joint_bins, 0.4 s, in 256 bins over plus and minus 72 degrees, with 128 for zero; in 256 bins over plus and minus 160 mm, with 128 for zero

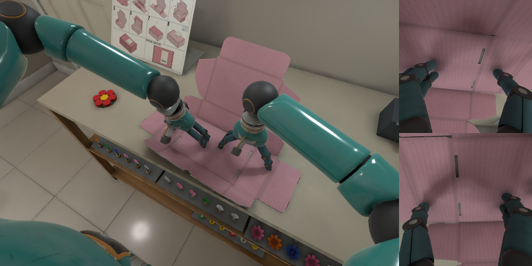R joints 96 49 -66 95 80 -89 -20, 530 -103 776, 1 1 -100, 7 100 1, 126, tips 0 -78 144, 12 74 146, -12 74 147. L joints 120 54 -100 111 77 -63 -4, 513 83 780, 24 -3 -97, 3 100 -2, 105, tips 0 62 146, 12 -61 146, -12 -60 146. Torso joints 375. Base. Camera 206 -155 1320, 49 31 -81, 48 -87 -4

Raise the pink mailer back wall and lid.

128 128 128 128 128 128 126 244 128 130 129 128 128 128 128 128 128 128 129 128 131 127 128 132 182 128 128 128 128 129 128 128 128 128 128 128 128 128
